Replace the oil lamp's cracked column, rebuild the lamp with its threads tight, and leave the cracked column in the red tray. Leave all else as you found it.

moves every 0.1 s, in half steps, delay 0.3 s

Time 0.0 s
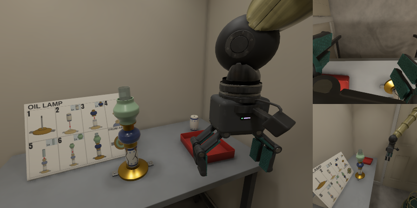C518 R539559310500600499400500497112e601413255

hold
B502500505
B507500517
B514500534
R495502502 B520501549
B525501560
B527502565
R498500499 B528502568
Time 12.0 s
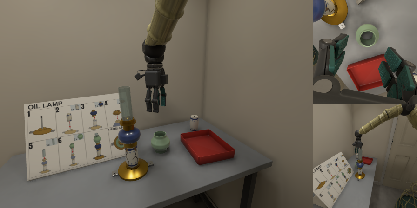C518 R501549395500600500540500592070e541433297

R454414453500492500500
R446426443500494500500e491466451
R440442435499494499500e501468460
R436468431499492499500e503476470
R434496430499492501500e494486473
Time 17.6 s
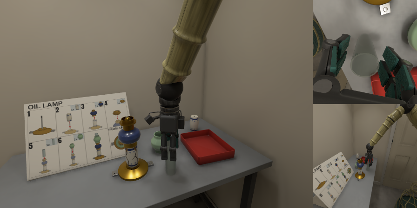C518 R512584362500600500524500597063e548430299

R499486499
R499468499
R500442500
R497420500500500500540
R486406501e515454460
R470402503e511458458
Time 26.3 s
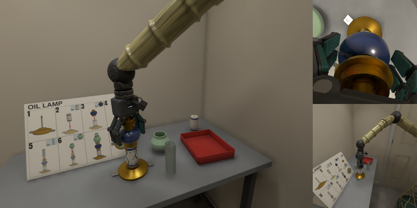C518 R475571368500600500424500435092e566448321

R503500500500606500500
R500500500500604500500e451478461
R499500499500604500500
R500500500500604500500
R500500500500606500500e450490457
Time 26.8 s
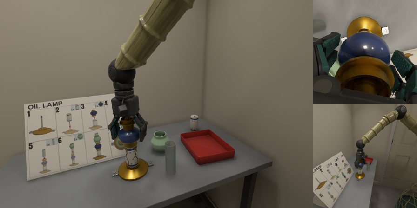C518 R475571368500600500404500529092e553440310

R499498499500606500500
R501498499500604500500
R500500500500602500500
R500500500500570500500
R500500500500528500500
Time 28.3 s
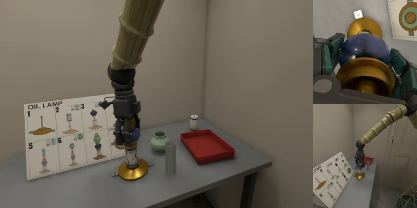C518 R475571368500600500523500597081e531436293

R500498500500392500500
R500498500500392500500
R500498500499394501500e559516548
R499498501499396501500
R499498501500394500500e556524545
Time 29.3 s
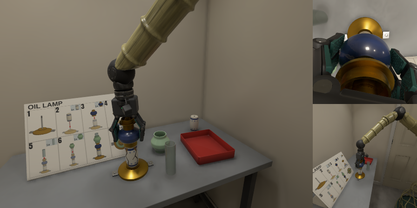C518 R475571368501600500400501493081e558443315

R497498500500394500500
R497498500500396500500e537536531
R497498500500394500500
R497498500499392501500
R496498499499394501500e531538525
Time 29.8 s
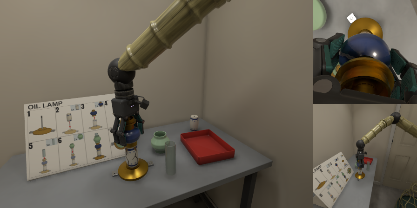C518 R475571368501600500452501412081e569451324

R496498499500396500500
R496496499500396500500e525536520
R496496499500394500500
R497496497500392500500e522534517
R497496497500394500500
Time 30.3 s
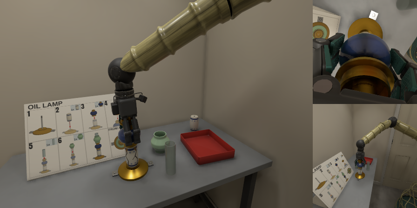C518 R475571368501600501548500412081e577460330

R497496497500394500500e516532515
R497496497500396500500
R499496499500430500500
R499496499500472500500
hold
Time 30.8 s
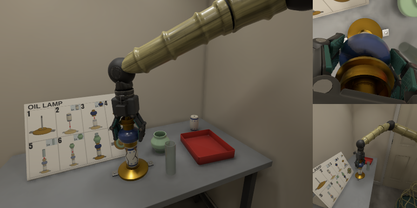C518 R475571368500600500600500493081e583469335

hold
R500500500500500500500
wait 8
R500500500500500500512
hold
hold
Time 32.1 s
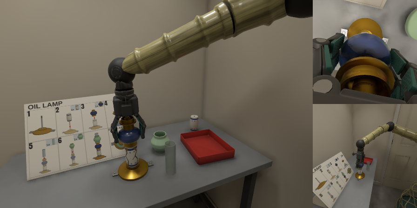C518 R475571368500600500597500525081e584472336

hold
R500498497500520500500e485474489
R500498497500562500500e473450479
R497496497500596500500
R499498499500606500500
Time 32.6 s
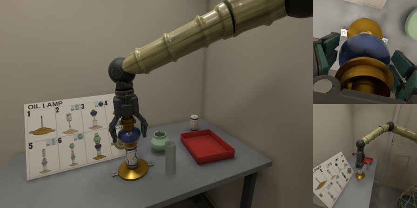C518 R475571368500600500597500525093e584472336

R500500500499606501500e479468481
R500498500499606501500
R501498499500606500500e475468480
R500498500500606500500
R500500500500606500500
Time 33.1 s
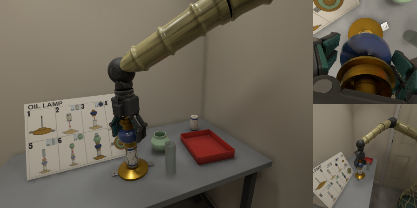C518 R475571368500600500585500447093e577460330

R500500500500606500500e468466473
R499498499500606500500
R501500499499606501500
R500498500499606501500
R499500499500604500500e457472467
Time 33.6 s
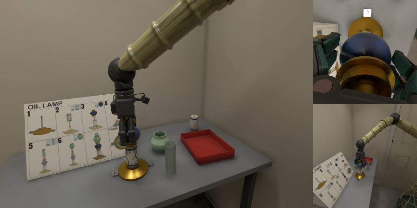C518 R475571368500600500501500400093e569451324

R499498499500606500500
R501500499500606500500
R500498500500604500500
R500500500500606500500e453482463
R500500500499604501500
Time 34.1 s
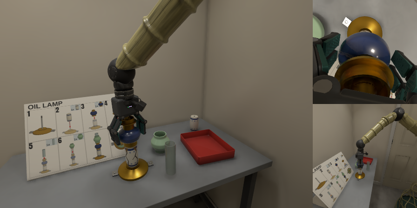C518 R475571368500600500416500445093e558442315

R500500500499596501500e465490471
R500500500500590500500
R500498500500594500500e456492465
R499498499500602500500
R501500499500606500500
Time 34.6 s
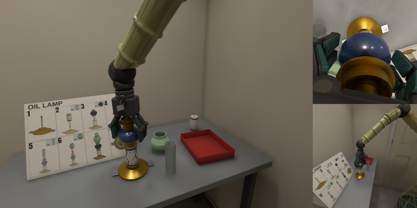C518 R475571368500600500407500538093e546437305

R501502499500606500500e447500457
R500500500500606500500
R500498500500598500500
R499498499500560500500
R499500499500520500500
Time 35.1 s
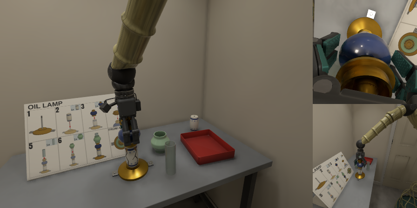C518 R475571368500600500477500597093e532436294

hold
R501500501500498500482
hold
hold
hold
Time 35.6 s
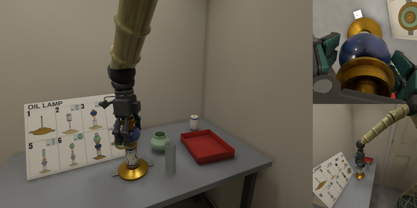C518 R475571368500600500524500597093e525437288

R500500500500494500500
R500500500500456500493
R500500500500416500504
R500500500500396500500e557496547
R500500500500392500500
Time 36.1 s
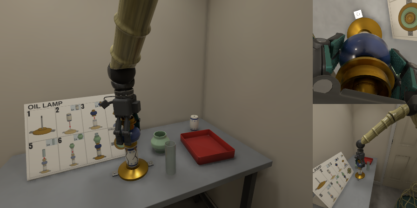C518 R475571368500600500522500598080e525437288

R500500500500392500500
R500500500500394500500
R499500501500394500500e560510549
R499500501500396500500
R499500501500396500500
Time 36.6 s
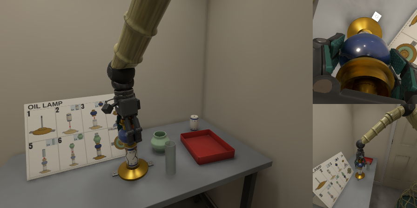C518 R475571368501600500436500577080e538436299

R499500501499394499500
R499498501499394499500e555528547
R499498501499394499500
R499498501500394500500
R497498503501394499500
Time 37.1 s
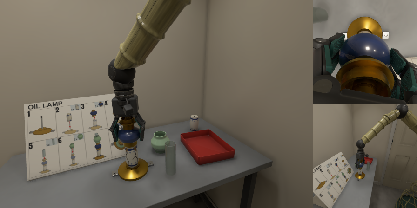C518 R475571368500600501401500489080e553440310

R497498503501394499500e540534536
R496498502500396500500
R497498503501394501500
R496498502501394501500e535536529
R496498502500394500500
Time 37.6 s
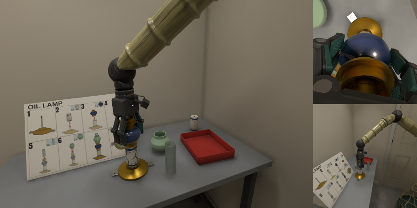C518 R475570368500600500456500410080e566448321

R496498502501394501500
R497498500501394501500e529536524
R497498500501396501500
R497498500501396501500e525536520
R497498500501394501500
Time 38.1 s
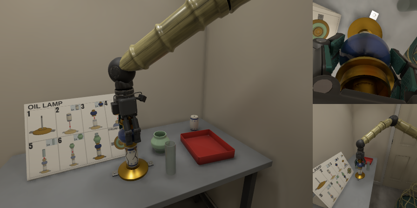C518 R475570368500600500552499415080e575457328

R497498500500394500500
R497498500500402500500e519530515
R499498501500438500500
R499498501500478500500
hold
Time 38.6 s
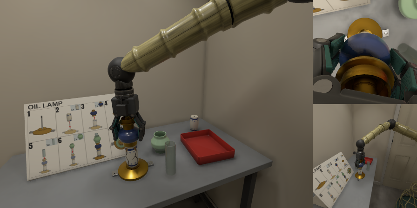C518 R475570368500600500600500497080e581466333

hold
R500500500500500500500
hold
hold
hold
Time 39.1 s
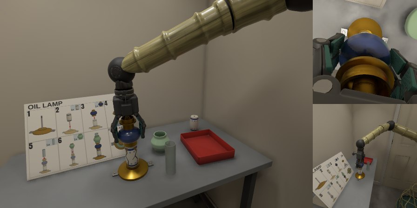C518 R475570368500600500597500525080e583469335

R500500500500500500500
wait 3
R500500500500502500512
hold
R500500500500500500500
hold
hold
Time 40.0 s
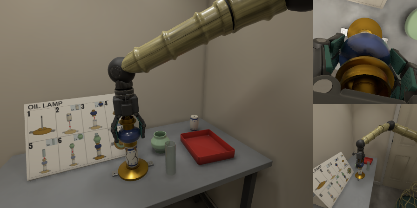C518 R475570368500600500597500526083e583469335

R499500499500530500500e484468485
R499498499500574500500
R497494497500600500500
R499498499500606500500
R500500500499606501500
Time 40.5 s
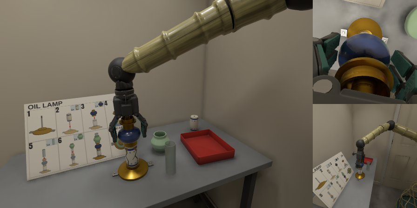C518 R475571368500600500598500518092e581466333

R500498500499606501500
R500498497500604500500e471466476
R500498500500606500500
R500500500500606500500
R500498500500606500500e465468471
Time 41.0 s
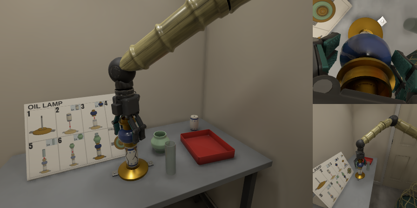C518 R475570368500600499570500428092e573455327

R499498499500604500500
R500500500500604500500
R500500500500606500500
R499498499500606500500e456474463
R500498497500606500500
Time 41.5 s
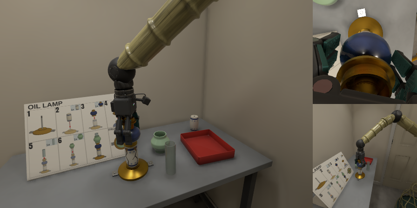C518 R475570368500600500478500403092e564446319

R501500499499606501500
R500500500500600500500
R500498500500594500500e459486468
R499500499500590500500e469490475
R501500501500596500500
